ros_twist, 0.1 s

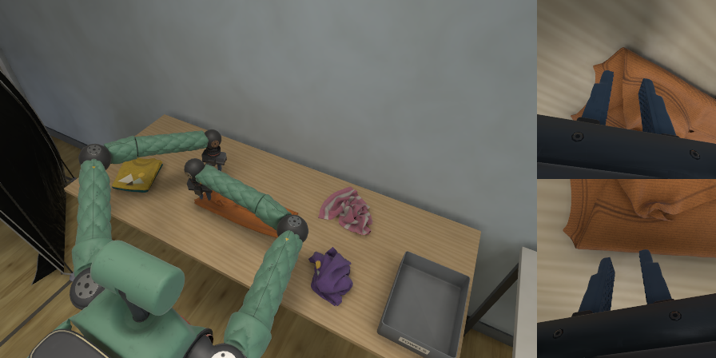R 704 335 89, 17 0 -99, 32 -95 6, 28. L 870 398 86, -1 0 -100, 32 -95 0, 29. Base. Camera -142 -496 1332, 62 36 -70, 51 -86 1

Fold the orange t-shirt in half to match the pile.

right_twist: {linear: {x: 0.013, y: 0.151, z: -0.101}, angular: {x: 0.05, y: 0.17, z: -0.51}}
right_gripper: {position: 0.028}
left_twist: {linear: {x: 0.012, y: -0.002, z: -0.094}, angular: {x: -0.04, y: 0.18, z: -0.61}}
left_gripper: {position: 0.029}
cmd_vel: {linear: {x: 0.000, y: 0.000}, angular: {z: 0.00}}
